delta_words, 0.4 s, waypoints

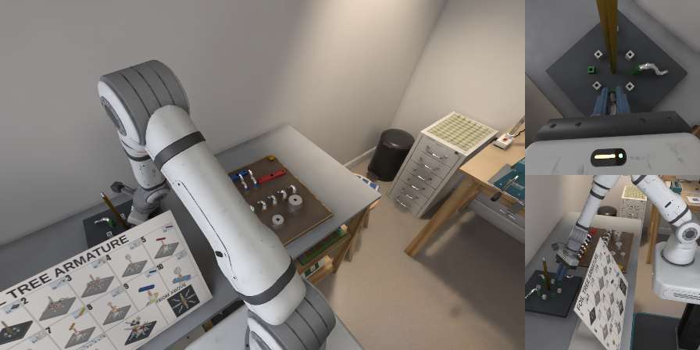R -411 704 461, -52 85 5, 10 0 100, 13. Base. Camera 781, 0 72 69, 100 0 0

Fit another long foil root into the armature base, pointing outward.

R left 5 down 7 away 1 tipaway 0 close 2 B500500500
